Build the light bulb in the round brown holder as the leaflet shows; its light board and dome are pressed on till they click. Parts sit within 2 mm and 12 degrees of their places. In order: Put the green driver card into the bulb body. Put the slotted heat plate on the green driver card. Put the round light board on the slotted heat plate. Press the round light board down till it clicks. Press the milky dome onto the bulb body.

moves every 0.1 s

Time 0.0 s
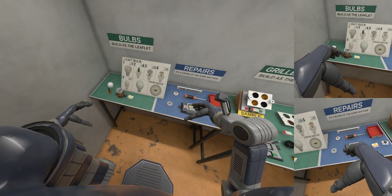C551 R555604315440574530562518577096t515488623i521606624m504606625r487607622l472604602e582625235 L422614318560573532522524405096t515512623i521394624m504394625r487393622l472396602e450631256

R500500499 L500500499
L508503505502502503500
L522509515504505508500
L533513523506508512500
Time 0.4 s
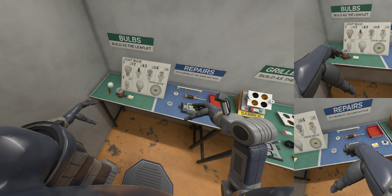C551 R555604315440574530562518576096t515488623i521606624m504606625r487607622l472604602e582625235 L428617323556576532515529405096t515512623i521394624m504394625r487393622l472396602e454631254

L537515526507509514500
L538516527508509515500
L538516527508509515500
L538516527508509515500
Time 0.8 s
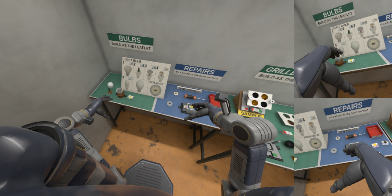C551 R554604315440574530562518577096t515488623i521606624m504606625r487607622l472604602e582625235 L444624335543584533494540408096t515512623i521394624m504394625r487393622l472396602e463630247

L538516527508508515500
L538516526507508514500
L537516526507509514500
L534515524507508513500
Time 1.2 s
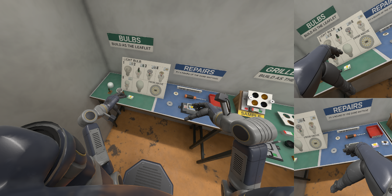C551 R554604315440574530562518577096t515488623i521606624m504606625r487607622l472604602e581625235 L458630346531588537475545414096t515512623i521394624m504394625r487393622l472396602e462629242

R499499499 L529513521507507511500
L523510517505506509500
L517507512504504507500
L510504507503502504500
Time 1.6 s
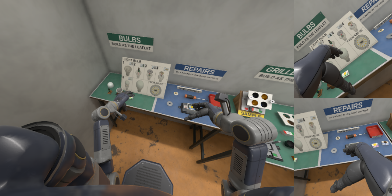C551 R554604315440574530562518577096t515488623i521606624m504606625r487607622l472604602e582625235 L469636354522588541461547421096t515512623i521394624m504394625r487393622l472396602e458629242

hold
hold
L499499499500500500500
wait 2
R499499500501500500500
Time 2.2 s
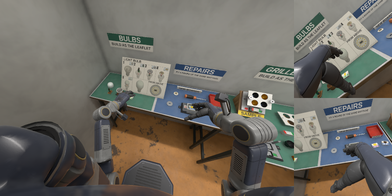C551 R554604315440574530562518577096t515488623i521606624m504606625r487607622l472604602e582625235 L469636354521588542460547421096t515512623i521394624m504394625r487393622l472396602e458630243

R498497502502499500500
R496495504504497501500e493503502
R495492506506496501500e487505503
R494491508508495501500e484506503
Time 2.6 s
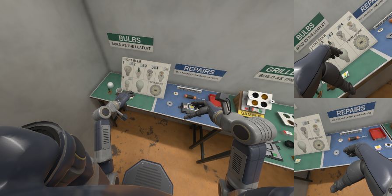C551 R553602317438572532559515580096t515488623i521606624m504606625r487607622l472604602e579626236 L469636354521588542460547421096t515512623i521394624m504394625r487393622l472396602e458630243

R494489509509495501500e481506503
R494489510510495501500e478507502 L500500499
R495490510512495501500e475507499
R497492510512495501500e473507497
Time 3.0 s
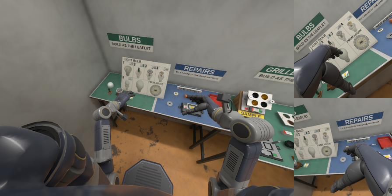C551 R551597322435566537552503586096t515488623i521606624m504606625r487607622l472604602e570629237 L469636354521588542460547421096t515512623i521394624m504394625r487393622l472396602e458630243

R500495509512497500500e471506495
R503499508512498498500e469505490
R506504506511499497500e469503487
R509509504510501496500e470502483
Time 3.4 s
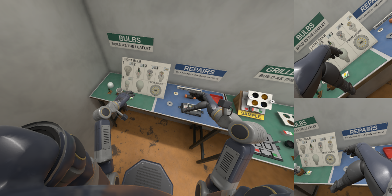C551 R552597326434560546548487587096t515488623i521606624m504606625r487607622l472604602e557631233 L469636354521588542460547421096t515512623i521394624m504394625r487393622l472396602e458630243

R512516501508502494500
R516523498506503491500
R520527495504504489500e479496472
R522531491503505487500e484494470
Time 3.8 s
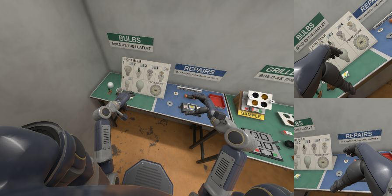C551 R559606327444563554549473583096t515488623i521606624m504606625r487607622l472604602e547630224 L469636354521588542460547421096t515512623i521394624m504394625r487393622l472396602e458630243

R525536486500505484500e488493467
R529536482498505482500e492492469
R531533479497504481500e497491470
R532531477496504480500e500491471
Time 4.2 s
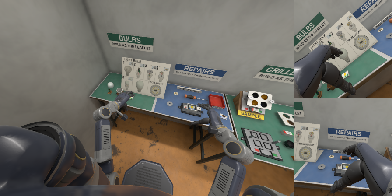C551 R572622320466576555546462580096t515488623i521606624m504606625r487607622l472604602e543627210 L469636354521588542460547421096t515512623i521394624m504394625r487393622l472396602e458630243

R533527476496503480500e503491473
R533523476495502480500e506490475
R532518478495502481500e508490478
R530513480496501482500e508491481
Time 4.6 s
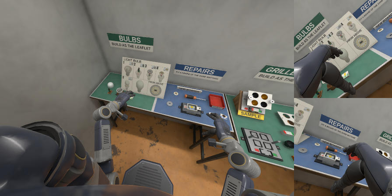C551 R586632311489585551538456582096t515488623i521606624m504606625r487607622l472604602e545623199 L469636354521588542460547421096t515512623i521394624m504394625r487393622l472396602e458630243

R527509481496501484500e508493484
R522506484496501486500e507494487
R517503488497500489500e506495491
R512501492498500493500e504496494
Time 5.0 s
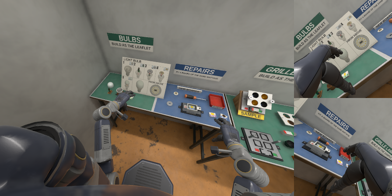C551 R597636303509588546528453584096t515488623i521606624m504606625r487607622l472604602e548620193 L469636354521588542460547421096t515512623i521394624m504394625r487393622l472396602e458630243

R507500495499500496500
hold
hold
hold
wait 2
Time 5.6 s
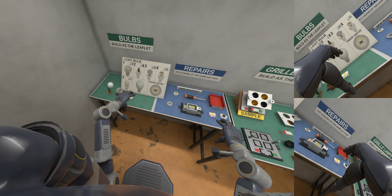C551 R600636302513588545526453585096t515488623i521606624m504606625r487607622l472604602e549619192 L469636354521588542460547421096t515512623i521394624m504394625r487393622l472396602e458630243

R498499499
hold
hold
R500499499
B502503501
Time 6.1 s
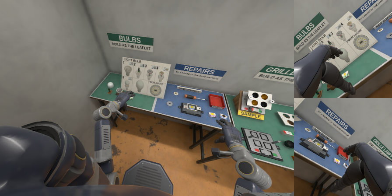C551 R600636302513588545526453585096t515488623i521606624m504606625r487607622l472604602e549619192 L469636354521588542460547421096t515512623i521394624m504394625r487393622l472396602e458630243

B507510502
B515519504
B522529506
B528537508
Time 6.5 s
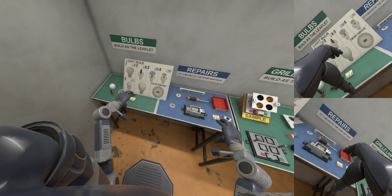C551 R599636302513588545526453584096t515488623i521606624m504606625r487607622l472604602e547619194 L469635355521588542460547421096t515512623i521394624m504394625r487393622l472396602e456630245

B532544510
B535548511
B537551511
B538552511
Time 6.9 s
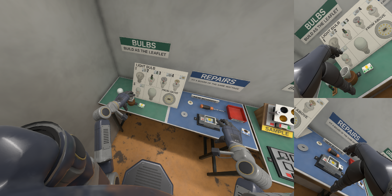C551 R600636302513588545526453585096t515488623i521606624m504606625r487607622l472604602e549619192 L469636354521588542460547421096t515512623i521394624m504394625r487393622l472396602e458630243

B537551511
B535548510
B532543509
B527536508
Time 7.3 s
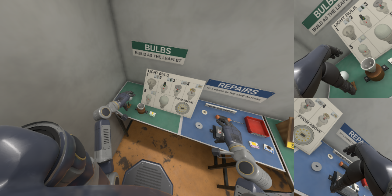C551 R600636301514588545526453585096t515488623i521606624m504606625r487607622l472604602e549619191 L470636354521588541460547421096t515512623i521394624m504394625r487393622l472396602e458630242

B521528507
B514519505
B507510502
hold
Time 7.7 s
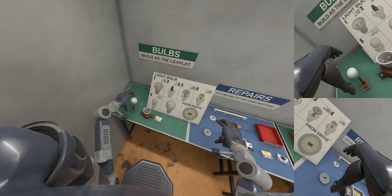C551 R601636301514588545526453585096t515488623i521606624m504606625r487607622l472604602e550619190 L470636354521588541460547421096t515512623i521394624m504394625r487393622l472396602e459629241

hold
hold
hold
hold
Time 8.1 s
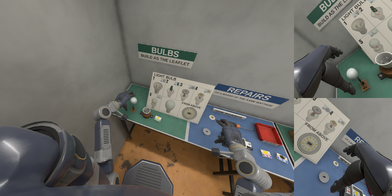C551 R600636302513588545526453584096t515488623i521606624m504606625r487607622l472604602e548619193 L469636355521588542460547421096t515512623i521394624m504394625r487393622l472396602e457630243

hold
hold
hold
hold
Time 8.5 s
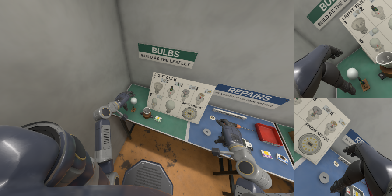C551 R600636302513588545526453585096t515488623i521606624m504606625r487607622l472604602e549619192 L469636354521588542460547421096t515512623i521394624m504394625r487393622l472396602e458630243

Lm500502500
Li498500500m500519499r500511501l500502501
Li496500500m500544485r500542494l502524507
Li495500500m502554462r502563467l506554496
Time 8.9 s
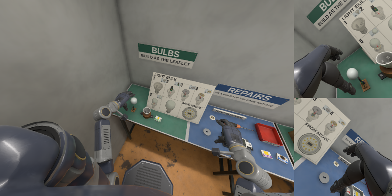C551 R600636302513588545526453585096t515488623i521606624m504606625r487607622l472604602e549619192 L469636354521588542460547421096t515512623i520394624m504408625r487402622l472398604e458630243

Lm502539457r503549448l507560468
Li498500500m502516470r502521458l505537455
Ll501510466
Lm500501494
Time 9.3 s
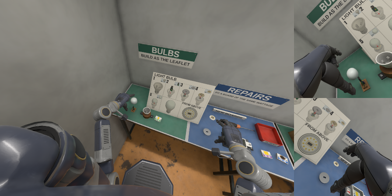C551 R600636302513588545526453585096t515488623i521606624m504606625r487607622l472604602e549619192 L469636354521588542460547421072t515512623i515395624m506456578r490460571l479462566e458630243

Lt500499500i500501500m500500496r500499495l500499494
L501505502496499502500t500491501i500509501
L503514507489498505500t500486501i500512501l501499498
L504519511485498506500t500486499i500515495
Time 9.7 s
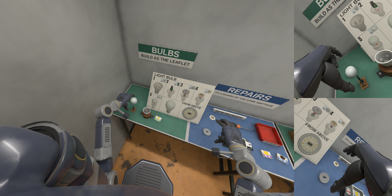C551 R600636302513588545526453585096t515488623i521606624m504606625r487607622l472604602e549619192 L470639356517592535459539417059t515503624i515404625m506456575r490459566l479461560e454630246

L503520512484497507500t500488493i500514489
L503521512484497508500t500487485i500513483
L503520512485497507500t501490485i501511488
L503518510486497506500t501489489i501510494
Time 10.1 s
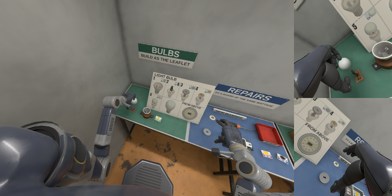C551 R600636302513588545526453585096t515488623i521606624m504606625r487607622l472604602e549619192 L471648360506599513460514409031t516486611i516423609m506456575r490459566l479461560e443631261

L503515508488497506500t501489495i501509499
L501510505492498504500t501491498i501505500
L500504502t500498500i500503500
hold
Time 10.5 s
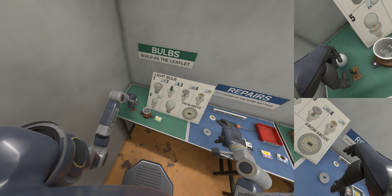C551 R600636301513588545526453585096t515488623i521606624m504606625r487607622l472604602e549619192 L472653363500600500463500407017t517476606i517431608m506456575r490459566l479461560e439629270

Lt500501500i500501500
Lt500499499i500503499
Lt501490497i502511496m500500497r500500498l500500498
L500499499t500497499i500503499m500500499r500501500l500500499
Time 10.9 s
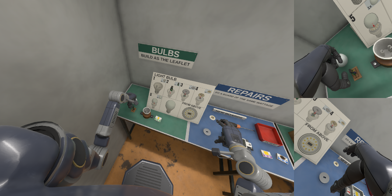C551 R600636302513588545526453585096t515488623i521606624m504606625r487607622l472604602e549619192 L472653363500600500463500407013t517474605i518436606m506456574r490459566l479461559e439629270

L500499498t501490497i501507497m500500498r500500498l500500498
Lt500503502i499494502m500500502r500500501l500500501
hold
hold
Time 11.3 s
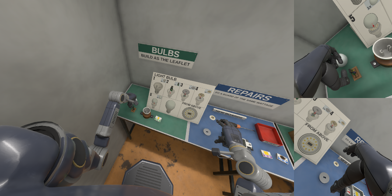C551 R600636302513588545526453585096t515488623i521606624m504606625r487607622l472604602e549619192 L472653362500600500463500407011t517472606i518434607m506457574r490460566l479461559e440629269

hold
L499509496500499500500
L498519494
L499520495
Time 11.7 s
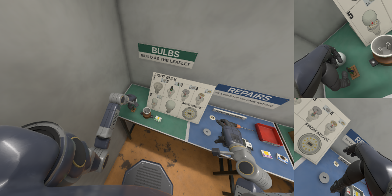C551 R600636301513588545526453585096t515488623i521606624m504606625r487607622l472604602e549619192 L471657361500600500463500407014t517474606i517433607m506456574r490460566l478461559e441630266

L499516498
L499511499
L499507499
L500504500
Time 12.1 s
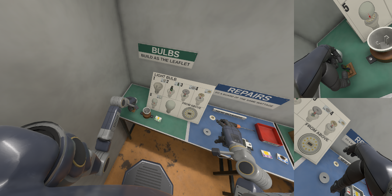C551 R600636302513588545526453585096t515488623i521606624m504606625r487607622l472604602e549619192 L471663361500600500463500407014t517474606i517433607m506456574r490460566l478461559e442630264

L500503499
L500501499
hold
hold
Lt500496500i500504501
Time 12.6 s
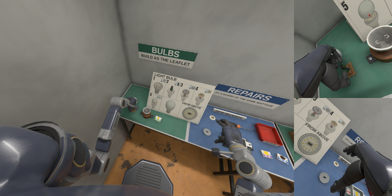C551 R600636302513588545526453585096t515488623i521606624m504606625r487607622l472604602e549619192 L471664361500600500463500407014t517474606i517433607m506456574r490460566l478461559e442630264

Lt500495500
Li500505500
Li501506500
Lt500499500i501506500
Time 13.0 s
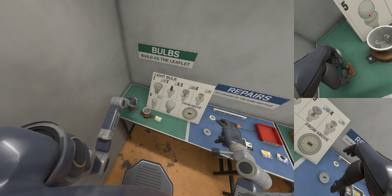C551 R600636302513588545526453585096t515488623i521606624m504606625r487607622l472604602e549619192 L471664361500600500463500407006t517469607i518439608m506457574r490460566l478461559e442630264

Lt500498500i501505500
Lt500497500i500506500
Lt500497500i500506500
Lt500500499i500502498
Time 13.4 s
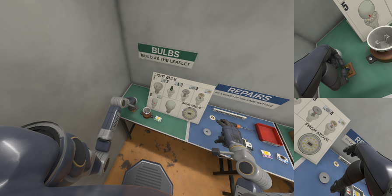C551 R600636302513588545526453585096t515488623i521606624m504606625r487607622l472604602e549619192 L471663361500600500463500407002t517467607i518444610m506457574r490460566l478461559e442630264

Lt501499498i501502497m500500497r500500498l500500498
Lt501497498i501504497r500500497
Lm500500497r500500497l501500497
Li500504499m500500497r500500497l501499498
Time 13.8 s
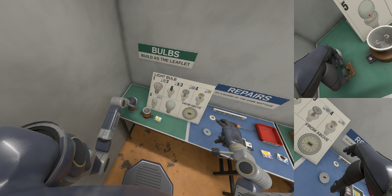C551 R600636302513588545526453585096t515488623i521606624m504606625r487607622l472604602e549619192 L471664361500600500463500407002t518467606i519443608m506456571r490460563l479461557e442630264

hold
hold
L500498499
L500495499
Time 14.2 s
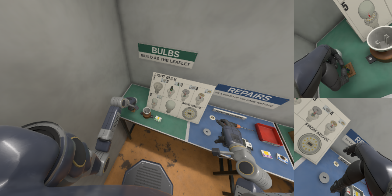C551 R600636302513588545526453585096t515488623i521606624m504606625r487607622l472604602e549619192 L471663361500600500463500407002t518466606i518443609m506456569r490460562l479460556e442630264

L500493499
L499491499
L499488500
L500486500500501500500t499498499m500500499r500499499l500500499
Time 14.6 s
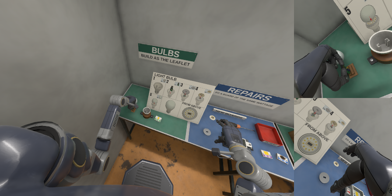C551 R600636302513588545526453585096t515488623i521606624m504606625r487607622l472604602e549619192 L471659361500600500463500407002t518466606i518443609m506456569r490460562l479460556e442630265

L501484499500507500500
L502482498499514500500
L502482498499517500500
L503483498499518500500
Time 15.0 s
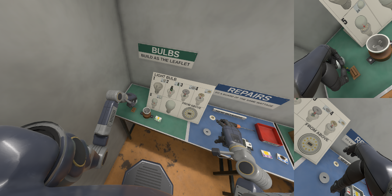C551 R600636302513588545526453585096t515488623i521606624m504606625r487607622l472604602e549619192 L472652360500600499445499416001t517466606i518443609m506456568r490459561l479460555e439629270

L503483497499518500500e486494517
L504484497499517499500e486493517
L505486497499517499500
L507488496499518499500
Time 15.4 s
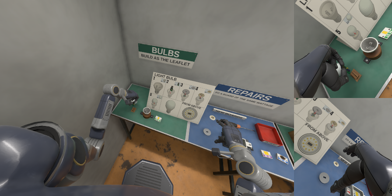C551 R600636302513588545526453585096t515488623i521606624m504606625r487607622l472604602e549619192 L475645359500600498425499434001t517466606i518443609m506456568r490459561l479460555e434626278

L509490496499518500500
L511492495499517500500
L512494494499517499500
L513496493499517499500
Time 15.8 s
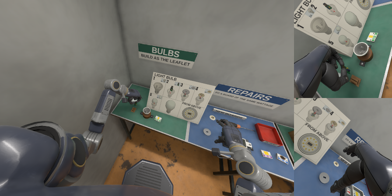C551 R600636301513588545526453585096t515488623i521606624m504606625r487607622l472604602e549619192 L479642357500600497410499456001t517466606i518443609m506456568r490459561l479460555e431623284

L515498493500517499500
L516499493500517499500
L516499492499517500500
L516499492499518500500
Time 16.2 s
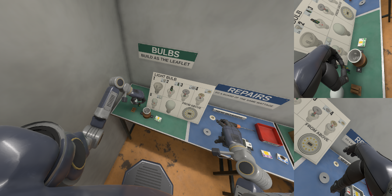C551 R600636301513588545526453585096t515488623i521606624m504606625r487607622l472604602e549619192 L486642354499600496402499481001t517466606i518443609m506456568r490459561l479460555e431620290

L516500492499518499500
L516500493499517499500
L516499493500517500500
L516499493500517500500
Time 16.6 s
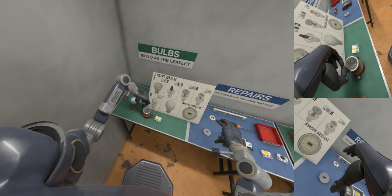C551 R600636301513588545526453585096t515488623i521606624m504606625r487607622l472604602e549619192 L494642352499600496400499508001t517466606i518443609m506456568r490459561l479460555e433617296

L516500492499517499500
L515501493499517499500
L509505495499517500500
L504509497500515500500
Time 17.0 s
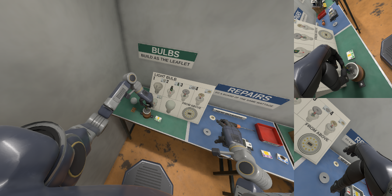C551 R600636301513588545526453585096t515488623i521606624m504606625r487607622l472604602e548619192 L499643349498600494405500530001t517466606i518443609m506456568r490459561l479460555e436613302

L501507499500508499500e500494507
Le498497503
L499499499500500500500
hold
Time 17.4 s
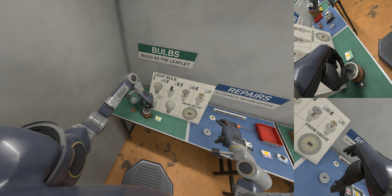C551 R600636301513588545526453585096t515488623i521606624m504606625r487607622l472604602e549619191 L499645349498600494407500537001t517466606i518443609m506456568r490459561l479460555e436612304

L500500499
L500504499497499498500
L501508499495498496500
L501508499497498496500
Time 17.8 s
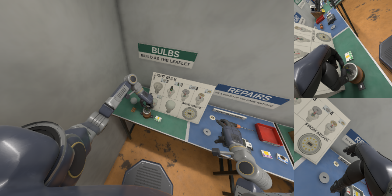C551 R600636301513588545526453585096t515488623i521606624m504606625r487607622l472604602e548619192 L499647349501600490407504536001t517466606i518443609m506456568r490459561l479460555e436612304

L500507499
L499507499
L499507499
L499508499
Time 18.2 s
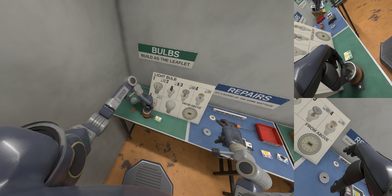C551 R600636301513588545526453585096t515488623i521606624m504606625r487607622l472604602e549619192 L499651349503599490406506535001t517466606i518443609m506456568r490459561l479460555e436613302

L500509499
L500509499
L500508499
L499506499
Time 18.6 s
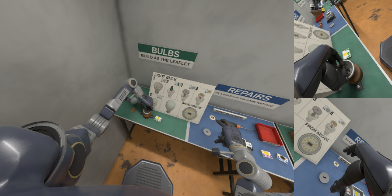C551 R600636301513588545526453585096t515488623i521606624m504606625r487607622l472604602e549619191 L500655349503599490406506535001t517466606i518443609m506456568r490459561l479460555e437614302

L499504499
hold
L500500499
hold
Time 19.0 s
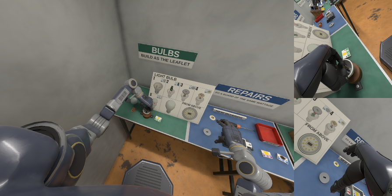C551 R600636301513588545526453585096t515488623i521606624m504606625r487607622l472604602e549619191 L499655349503599490406506535001t517466606i518443609m506456568r490459561l479460555e437614301

hold
Rm500499500
Ri498500500m500485500r500492501l500499501
Ri496500500m500453485r500462496l502480507
Ri495500500m501446465r502438471l505448498
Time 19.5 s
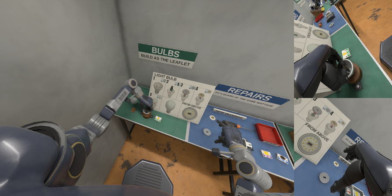C551 R600636301513588545526453585085t515488623i518605624m504570617r487578621l473590608e549619191 L499655349503599490406506535001t517466606i518443609m506456568r490459561l479460555e437614301

Rm502461454r502448450l507439471
Ri498500500m502484466r503476452l505461452
Rm501495484l502488465
Rl500501484
